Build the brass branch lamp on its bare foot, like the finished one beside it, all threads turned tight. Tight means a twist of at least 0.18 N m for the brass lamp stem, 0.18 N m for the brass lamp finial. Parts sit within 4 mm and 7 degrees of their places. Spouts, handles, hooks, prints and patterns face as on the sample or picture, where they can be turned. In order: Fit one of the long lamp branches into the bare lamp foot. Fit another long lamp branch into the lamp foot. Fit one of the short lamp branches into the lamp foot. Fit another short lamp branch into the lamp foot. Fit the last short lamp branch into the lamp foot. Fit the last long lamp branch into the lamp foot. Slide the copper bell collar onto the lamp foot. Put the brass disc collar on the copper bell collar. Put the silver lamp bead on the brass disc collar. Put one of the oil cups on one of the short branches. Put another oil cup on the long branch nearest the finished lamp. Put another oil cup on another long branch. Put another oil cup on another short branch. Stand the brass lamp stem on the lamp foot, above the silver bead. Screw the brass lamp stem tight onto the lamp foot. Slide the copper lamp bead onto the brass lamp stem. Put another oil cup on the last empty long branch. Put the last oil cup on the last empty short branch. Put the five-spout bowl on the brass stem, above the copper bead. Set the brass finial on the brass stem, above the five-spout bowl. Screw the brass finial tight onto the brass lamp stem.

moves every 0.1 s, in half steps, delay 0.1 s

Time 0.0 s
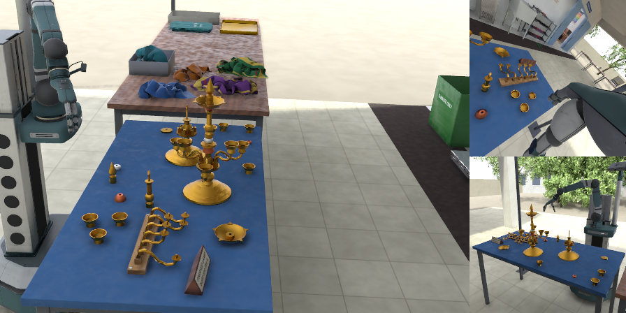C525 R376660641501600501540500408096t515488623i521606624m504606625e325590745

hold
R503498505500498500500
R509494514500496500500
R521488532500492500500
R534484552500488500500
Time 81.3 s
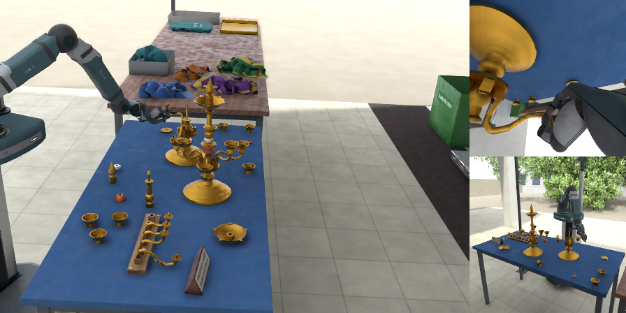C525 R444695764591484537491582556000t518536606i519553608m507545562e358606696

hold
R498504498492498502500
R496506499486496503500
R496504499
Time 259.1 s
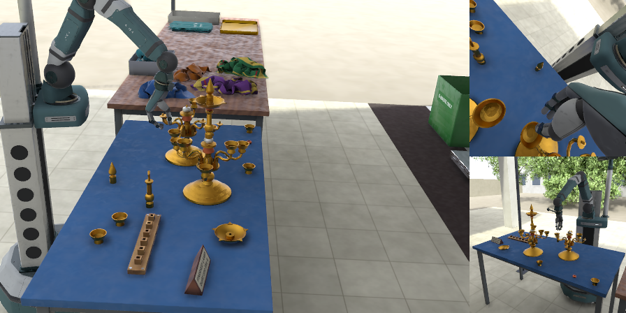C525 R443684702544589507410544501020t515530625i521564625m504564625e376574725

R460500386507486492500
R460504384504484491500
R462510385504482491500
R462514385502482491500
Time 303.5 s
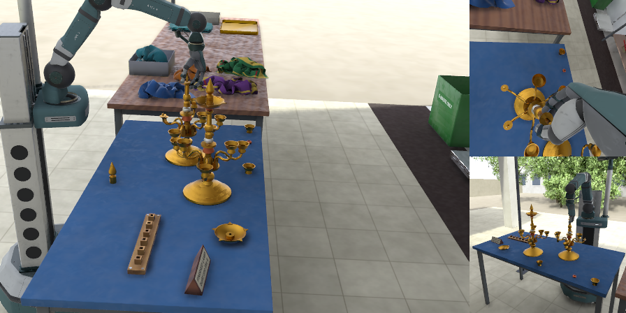C525 R461655742448580469569560541024t516527623i521566624m504568624e384577739

R503502487500610502500
R501502487500610502500
R497502488500612502500t500508498i499495498
R495504489500612502500t500506499i499496499m501498500
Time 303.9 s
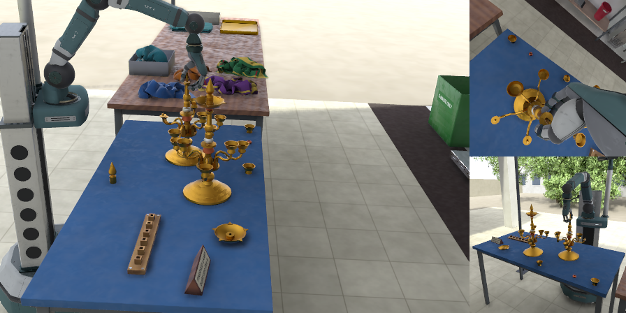C525 R462655742444581518577559476024t516527624i522565625m504567624e382575736

R494504489501610504500t499504499i499497499
R492502492501610504500m501499500
R492502493501610504500
R491502496500610502500t500507499
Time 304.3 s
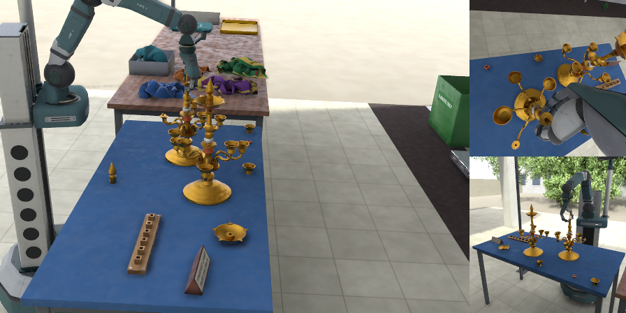C525 R462655741476580555533560427025t515526624i521565625m504567624e376572735

R489502496500610502500t500509498i499496499m500498500
R489502498500610502500t501510498i499495499m500497500
R490502502500610502500t501511498
R489502505500610500500i500494499
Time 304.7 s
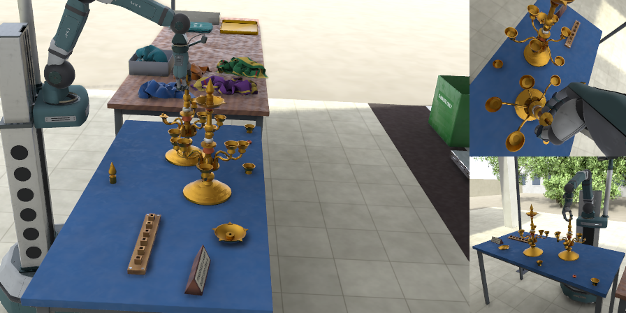C525 R462655741525580555468560427025t515526623i521565625m504567624e370570736

R491504506500608500500t500510498i500494498
R493504506500588500500
R495502505500562500500t500507499i499496499
R497502503500532498500t500502500i500499500m500499500
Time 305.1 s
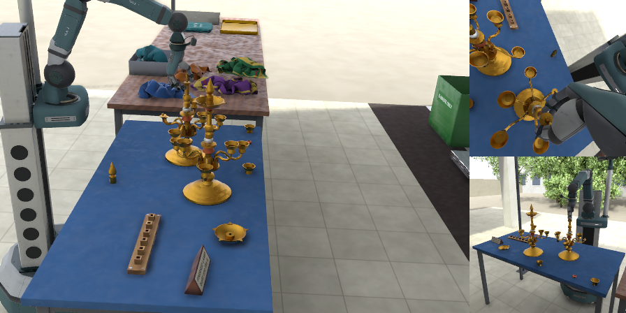C525 R462655740555580522425560471024t515527623i521565625m504567624e368569738

Rt500499500i500502500m500501500
Rt500497500i500504500m500504500
R500502500500500498500
Rm500502500
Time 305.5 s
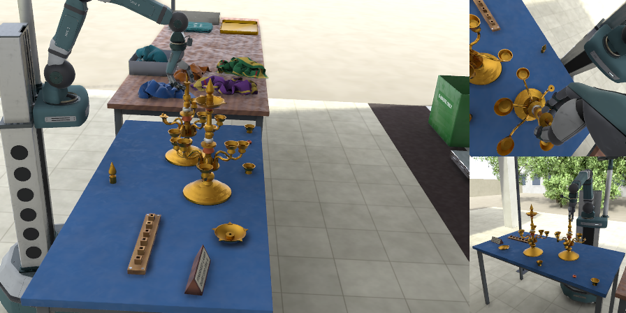C525 R462655741558580514422560482029t515524624i521566624m504568624e368569738

R500500500500496498500
R500500498500476498500t501501500
R501500496500452500500
R503500493500422500500
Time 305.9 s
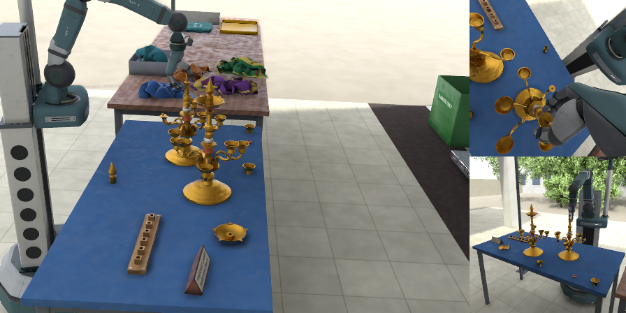C525 R462655741557580518424560476032t515522624i521569625m504570624e368569738

R507500492500400500500
R507500494500392500500
R509500496500390498500t499502499
R508500500500390498500
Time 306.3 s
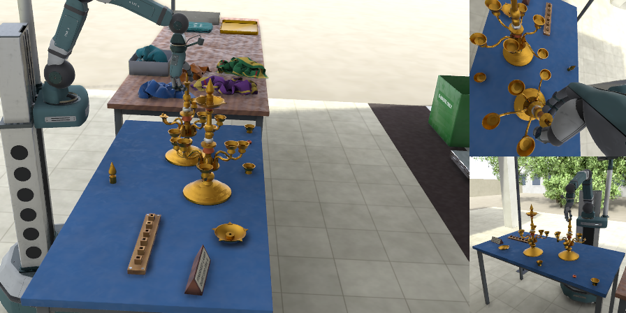C525 R462655740532580551456560433032t516522624i521569625m504570624e370570736

R508500500500390500500
R509500502500390500500
R509500504500390498500t499501500
R507500505500390498500
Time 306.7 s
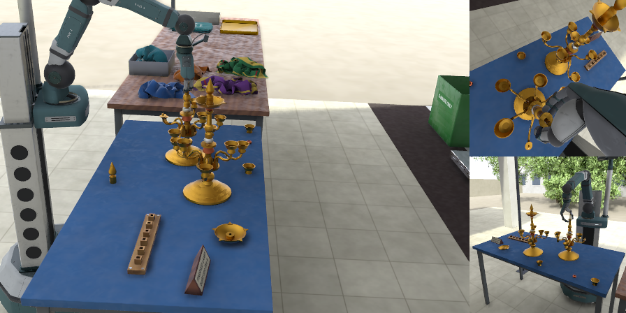C525 R462656741484580558521560423031t516523623i521569625m504570624e375572735

R506500507500390500500
R506500509500390500500
R504500509500388500500
R500500508500388500500t499501501
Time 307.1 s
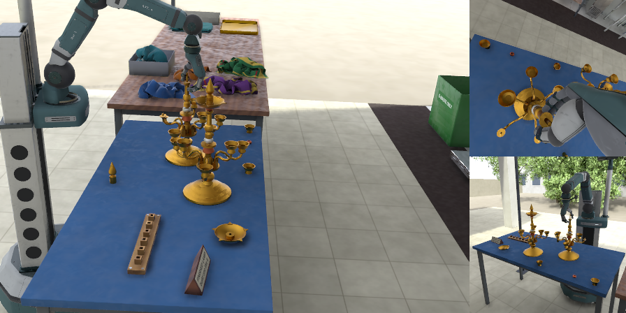C525 R462655741446580527571560464031t515523623i521569625m504570624e382575736

R498500509500390500500
R498500509500390500500
R495500507500390500500
R493500506500390500500
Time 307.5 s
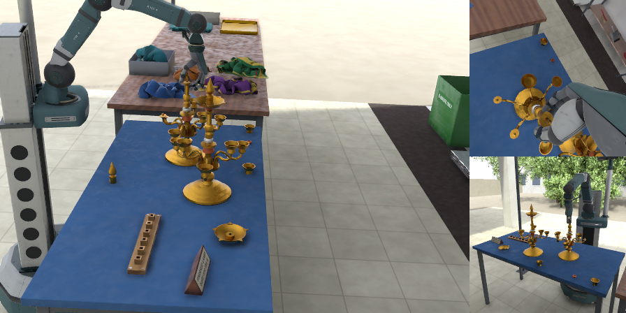C525 R461655741444580477574560530031t515523624i521569625m504570624e384577738

R493500506500390500500
R493500504500390500500
R492500500500390502500t500501499
R490500500500390502500
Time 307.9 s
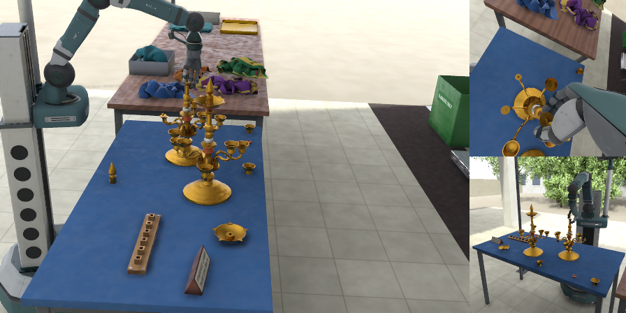C525 R461655741480580443527560575031t515523624i521569625m504570624e381575740

R491500498500390500500
R493500495500390500500
R492500493500390500500
R494500493500390500500t500499500
